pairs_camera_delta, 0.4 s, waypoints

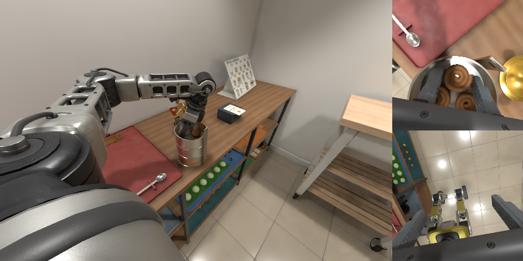R 348 28 63, 0 79 62, 71 43 -56, 110. L -50 -1 578, -37 70 62, 14 -61 78, 48. Base. Head 45 38. Camera 1314, 0 -79 -62

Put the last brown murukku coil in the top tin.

R: position x=+0 y=+0 z=+0 | L: position x=+0 y=+19 z=+15 rotation rx=+0.0 ry=+0.0 rz=+0.0 grip=-2 | base forward=+0 left=+0 turn_left=+0.0 | head pan=-0.1 tilt=+0.0
